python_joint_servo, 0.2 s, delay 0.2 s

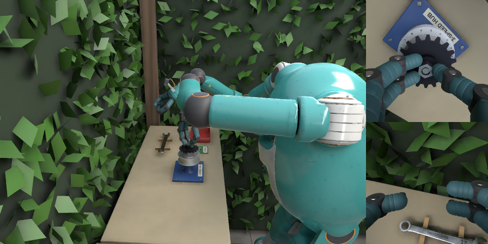R joints 26 50 7 117 -130 72 -79, 553 -336 192, 77 21 -60, 26 -96 0, 40, tips 0 -29 130, 12 28 130, -12 28 130. L joints 102 12 -75 79 -91 89 -143, 397 -139 134, 1 0 -100, -64 77 0, 11, tips 0 14 145, 12 -14 147, -12 -15 147. Torso joints 470. Base. Camera 355 895 652, 6 -92 -39, -100 -6 -1
right.servo_j([0.460, 0.870, 0.121, 2.038, -2.270, 1.265, -1.386])
right.gripper.move(0.040)
right.move_thumb(0.000, -0.029, 0.130)
right.move_index(0.012, 0.028, 0.130)
right.move_middle(-0.012, 0.028, 0.130)
left.servo_j([1.787, 0.202, -1.302, 1.376, -1.595, 1.547, -2.489])
left.gripper.move(0.011)
left.move_thumb(0.000, 0.014, 0.145)
left.move_index(0.012, -0.014, 0.147)
left.move_middle(-0.012, -0.015, 0.147)
torso.move(0.470)
base.move(0.000, 0.000, 0.000)

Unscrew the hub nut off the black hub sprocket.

right.servo_j([0.461, 0.870, 0.120, 2.039, -2.271, 1.266, -1.385])
right.move_thumb(0.000, -0.030, 0.129)
left.servo_j([1.777, 0.194, -1.286, 1.375, -1.614, 1.568, -1.778])
left.gripper.move(0.000)
left.move_thumb(0.000, 0.005, 0.142)
left.move_index(0.012, -0.003, 0.143)
left.move_middle(-0.012, -0.007, 0.144)
